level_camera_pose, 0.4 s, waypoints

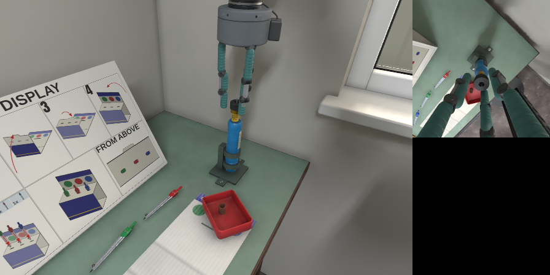R 74 270 540, 0 100 0, 66 0 75, 42. Base. Camera 1258, 1 56 83, 100 -2 0
R518568385500600500566500575042 B500500500

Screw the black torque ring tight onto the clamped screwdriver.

R518565385500600500567500575048
